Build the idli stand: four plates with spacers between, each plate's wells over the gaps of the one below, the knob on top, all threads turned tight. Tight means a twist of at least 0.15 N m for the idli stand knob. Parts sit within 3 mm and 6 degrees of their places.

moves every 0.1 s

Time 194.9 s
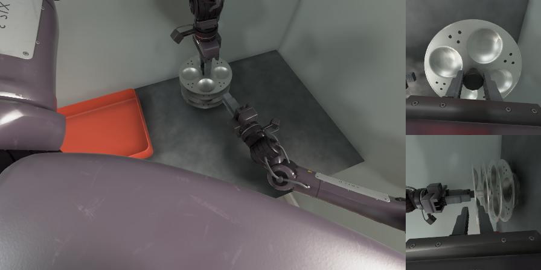C563 R519615347452502588501600498017e612585251 L503613374500600500475500597034e447518330

L500507498500555500500e504500500
L500507498500555500500e502506502
L500507498500555500500e502505502
L500507498500554500500e503503501
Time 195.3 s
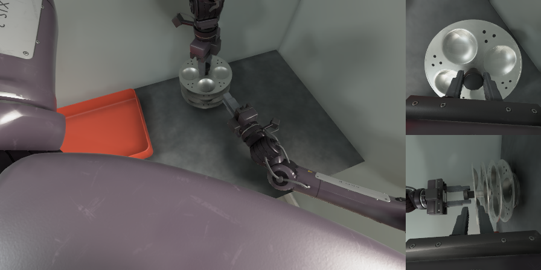C563 R520615347452502588501600498017e612585250 L503613374500600500554500584034e448517330

L500507498501554500500e502503501
L500507498501555500500e502504501
L500506498500555500500e502505502
L500506497500555500500e502507503
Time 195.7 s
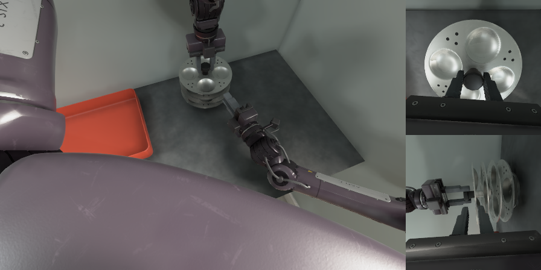C563 R519615347452502588501600498017e612585250 L503613374500600501598500518034e448517329

L500506497500554500500e502505502
L500506497499554500500e502504501
L499506497499555501500e504503501
L499506497500555501500e504503501
